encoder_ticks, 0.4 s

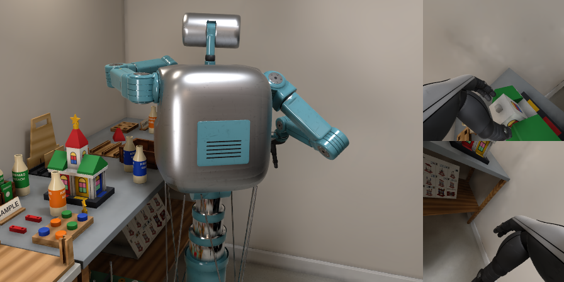R joints -45 34 23 143 31 -64 16, 249 -350 0, -9 0 -100, 100 0 -9, 96, tips 15 -12 123, 21 106 124, 4 106 125. L joints 95 18 -85 82 66 -64 37, 593 10 200, 1 1 -100, -87 50 0, 69, tips 15 -4 124, 21 -89 125, 4 -89 125. Torso joints 320. Base. Camera -1379 386 664, 92 -26 -31, -26 -97 4
1541,2433,2314,3681,2398,1323,2234,96,15,-12,123,21,106,124,4,106,125,3132,2257,1084,2977,2797,1318,2473,69,15,-4,124,21,-89,125,4,-89,125,320,0,0,2048

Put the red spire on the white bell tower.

1540,2433,2316,3682,2399,1323,2234,96,15,-12,123,21,106,124,4,106,125,3166,2356,1097,2994,2835,1287,2462,69,15,-5,124,21,-88,125,4,-89,125,319,0,0,2048
